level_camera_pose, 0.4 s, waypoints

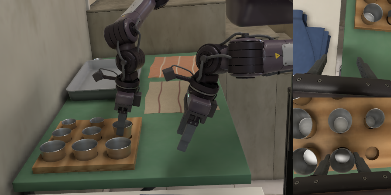R -115 500 1078, -22 97 1, 5 0 100, 57. L 51 443 867, -39 92 2, 6 0 100, 75. Base. Camera 556, -3 36 93, 100 8 0
R471625519478597501505500600057 L513611467461592502506500600075 B500500500

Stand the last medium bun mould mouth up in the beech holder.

R471627520478597501505500600054
